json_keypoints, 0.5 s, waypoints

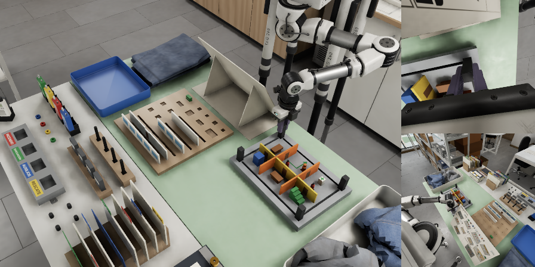R 498 165 77, 0 0 -100, -96 27 0, 19. Base. Camera 1533 595 1138, -54 -44 -71, -64 77 0
{"arm": {"points": [498.6, 164.6, 197.0, 517.2, 159.6, 77.0, 479.5, 170.1, 77.0]}, "base": [0.0, 0.0, 0.000]}

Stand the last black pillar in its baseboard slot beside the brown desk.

{"arm": {"points": [498.4, 164.4, 190.3, 508.0, 161.8, 70.3, 488.6, 167.2, 70.4]}, "base": [0.0, 0.1, 0.000]}
